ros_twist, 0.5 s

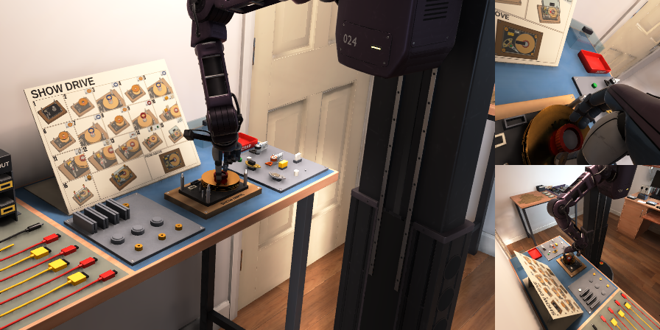R 119 -404 59, -1 -2 -100, -71 -70 2, 38, tips 13 14 105, 20 64 105, 5 64 105, -8 34 55, -18 33 50. Base. Camera 1024 763 754, -59 -69 -41, -78 63 6

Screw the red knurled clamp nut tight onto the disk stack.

twist: {linear: {x: -0.001, y: -0.001, z: -0.001}, angular: {x: 0.00, y: 0.00, z: 0.00}}
gripper: {position: 0.016}
thumb: {thumb_x: 0.000, thumb_y: 0.013, thumb_z: 0.000}
index: {index_x: 0.000, index_y: -0.014, index_z: 0.000}
middle: {middle_x: 0.000, middle_y: -0.010, middle_z: 0.000}
ring: {ring_x: 0.000, ring_y: 0.000, ring_z: 0.000}
little: {little_x: 0.000, little_y: 0.000, little_z: 0.000}
cmd_vel: {linear: {x: 0.000, y: 0.000}, angular: {z: 0.000}}
